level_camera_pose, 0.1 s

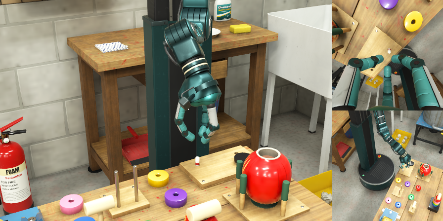R 72 500 947, 1 100 0, -57 0 82, 21, tips 0 -20 152, 16 9 152, -16 9 152. Base. Camera 604, -1 42 91, 100 2 0
R518625487501600500443500582021t500500500i500500500m500500500 B500500500

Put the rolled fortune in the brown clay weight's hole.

R517632488500600500443500582025t500499500i502501501m498501501
